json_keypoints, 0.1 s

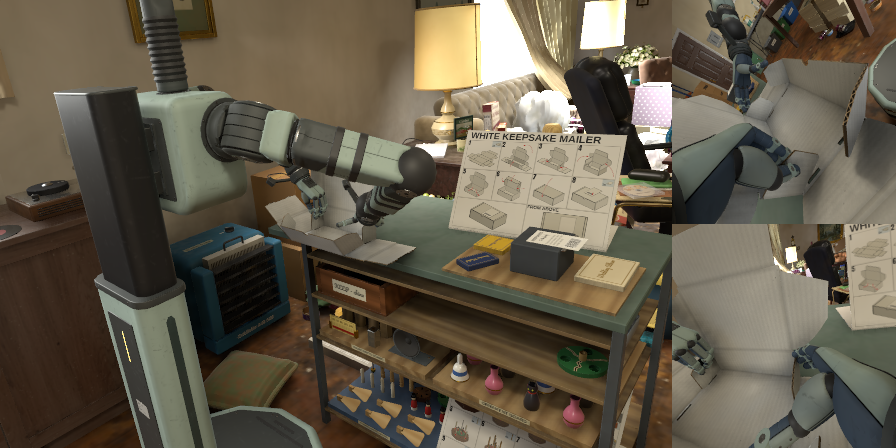R 481 -84 797, 2 84 -55, 98 -12 -15, 81, tips 13 -26 93, 18 105 93, 3 108 94, -11 107 91. L 523 113 772, 11 0 -99, 4 100 1, 0, tips 13 -34 104, 18 -44 106, 3 -43 105, -10 -40 101. Base. Camera -503 -949 1283, 68 65 -35, 66 -74 -9
{"right": {"points": [478.5, -184.2, 862.6, 432.0, -77.4, 804.7, 530.6, -89.9, 789.6], "thumb": [12.6, -26.4, 93.4], "index": [17.6, 105.5, 92.9], "middle": [2.6, 107.7, 94.0], "ring": [-10.8, 107.3, 90.9]}, "left": {"points": [509.7, 112.5, 891.7, 523.2, 123.1, 772.5, 522.3, 103.1, 772.3], "thumb": [13.1, -33.7, 104.1], "index": [17.9, -44.3, 105.7], "middle": [2.9, -42.9, 104.7], "ring": [-10.1, -40.0, 100.6]}, "base": [0.0, 0.0, 0.000]}

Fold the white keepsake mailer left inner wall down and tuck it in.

{"right": {"points": [479.2, -183.9, 862.6, 432.3, -77.1, 804.9, 531.0, -89.4, 789.7], "thumb": [12.7, -28.0, 92.2], "index": [17.6, 106.2, 92.4], "middle": [3.6, 108.7, 94.0], "ring": [-10.8, 107.1, 91.0]}, "left": {"points": [509.8, 112.7, 890.9, 523.2, 123.3, 771.7, 522.3, 103.3, 771.5], "thumb": [12.1, -57.1, 92.9], "index": [16.1, -27.5, 97.7], "middle": [3.4, -39.6, 102.9], "ring": [-9.1, -37.0, 98.6]}}
